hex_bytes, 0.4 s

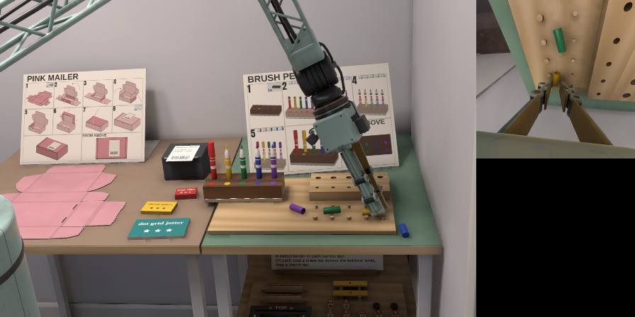R 267 694 1355, 36 90 -24, 36 10 93, 24. Base. Camera 1519, -3 38 93, 100 9 0

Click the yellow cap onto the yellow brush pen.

8087FF810800800800DD3800800800
